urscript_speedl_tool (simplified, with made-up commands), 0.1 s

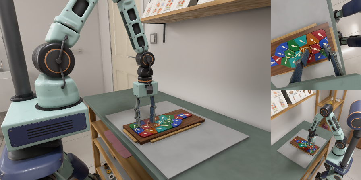R 38 350 722, 0 100 0, -90 0 -43, 61. Base. Camera 419, -1 27 96, 100 3 0

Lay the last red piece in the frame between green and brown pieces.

speedl(in_tool([0.154, 0.085, -0.100, 0.01, 0.01, -1.23]), a=5)
rq_move(117)
set_base([0.000, 0.000, 0.00])
